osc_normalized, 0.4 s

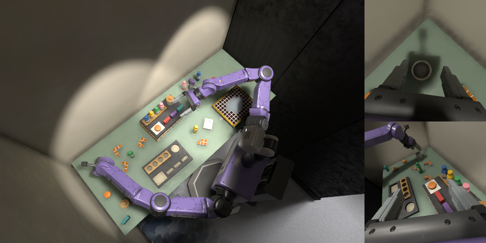R 499 -117 259, 48 75 -45, 80 -58 -11, 94. L 763 381 98, 50 12 -86, 24 -97 1, 69. Base. Camera 264 386 1444, 14 -34 -93, -87 -48 5

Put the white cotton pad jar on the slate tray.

[0.000, 0.000, 0.000, 0.000, 0.000, 0.000, -1.00, 0.008, 0.014, -0.061, 0.009, 0.006, 0.032, -0.47, 0.000, 0.000, 0.000]
